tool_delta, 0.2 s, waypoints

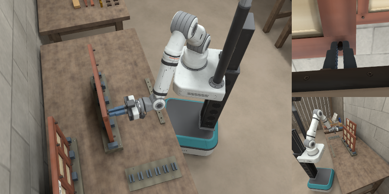R -165 1022 615, -96 2 -27, 27 1 -96, 9. Base. Camera 1334, 0 82 57, 100 0 0

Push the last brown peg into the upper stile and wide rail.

R499500506500502501491
